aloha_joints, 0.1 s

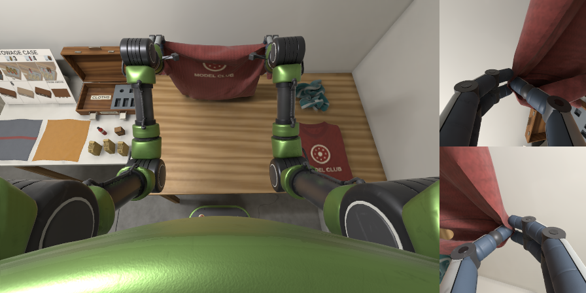R joints -5 18 109 -2 -96 4, 720 -181 478, 95 1 -32, 32 0 95, 0, tips 0 -9 145, 12 2 146, -12 3 147. L joints 0 18 110 0 -96 1, 717 218 478, 95 0 -31, -31 0 -95, 0, tips 0 5 145, 12 -8 146, -12 -6 146. Torso joints 841. Base. Head 0 68. Camera 92 0 1021, 37 0 -93, 0 -100 0
[-0.008, 0.307, 1.923, -0.005, -1.674, 0.009, 0.00, 0.000, 0.005, 0.145, 0.012, -0.008, 0.146, -0.012, -0.006, 0.146, -0.085, 0.319, 1.908, -0.040, -1.674, 0.062, 0.00, 0.000, -0.009, 0.145, 0.012, 0.002, 0.146, -0.012, 0.003, 0.147, 0.841, 0.000, 0.000, 0.000, -0.002, 1.187]

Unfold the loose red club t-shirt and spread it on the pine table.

[-0.008, 0.215, 1.989, -0.005, -1.675, 0.009, 0.00, 0.000, -0.022, 0.127, 0.012, 0.015, 0.135, -0.012, 0.016, 0.134, -0.090, 0.229, 1.971, -0.041, -1.675, 0.068, 0.00, 0.000, 0.019, 0.128, 0.012, -0.020, 0.133, -0.012, -0.020, 0.133, 0.841, 0.000, 0.000, 0.000, -0.002, 1.184]
